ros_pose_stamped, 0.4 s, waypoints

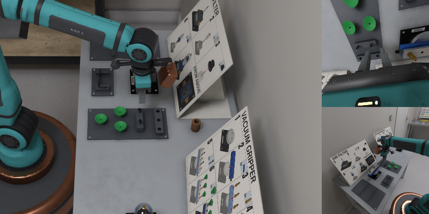R 513 -151 99, 3 0 -100, -1 100 0, 28. Camera 343 -1339 1370, 13 66 -74, 99 -12 7
pose: {position: {x: 0.5131, y: -0.1511, z: 0.0991}, orientation: {x: -0.003, y: 1.000, z: 0.002, w: 0.013}}
gripper: {position: 0.0279}

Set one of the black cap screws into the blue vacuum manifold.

pose: {position: {x: 0.5092, y: -0.1648, z: 0.0768}, orientation: {x: 0.028, y: 1.000, z: 0.002, w: -0.001}}
